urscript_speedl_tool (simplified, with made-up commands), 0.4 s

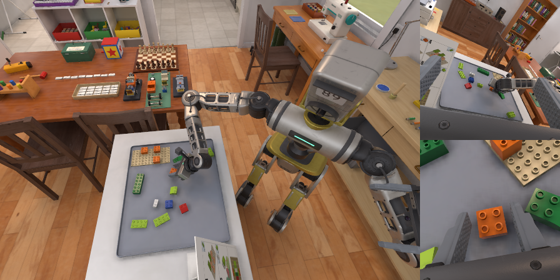R -160 837 465, -68 70 19, 27 0 96, 47. L 389 439 137, -99 7 14, 11 -32 94, 110. Base. Camera 869, 1 79 61, 100 -2 0

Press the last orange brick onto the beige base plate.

right: speedl(in_tool([-0.008, 0.000, 0.009, 0.00, 0.00, 0.00]), a=5)
right: rq_move(145)
left: speedl(in_tool([0.000, 0.000, 0.000, 0.00, 0.00, 0.00]), a=5)
left: rq_move(0)
set_base([0.000, 0.000, 0.000])
